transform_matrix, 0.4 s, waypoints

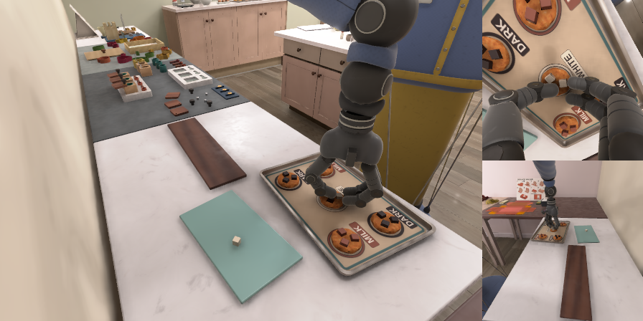R 706 11 801, 0 0 -100, -39 92 0, 12, tips 0 -18 159, 15 17 160, -15 16 160. Camera 1164 145 1219, -60 -55 -58, -66 75 -5
matrix: -0.919 -0.394 -0.002 0.706 -0.394 0.919 0.003 0.011 0.001 0.003 -1.000 0.801; gripper: 0.012; thumb: 0.000 -0.018 0.159; index: 0.015 0.017 0.160; middle: -0.015 0.016 0.160

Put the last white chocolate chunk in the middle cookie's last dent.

matrix: -0.932 -0.363 -0.003 0.712 -0.363 0.932 0.004 0.008 0.001 0.005 -1.000 0.820; thumb: 0.000 -0.019 0.159
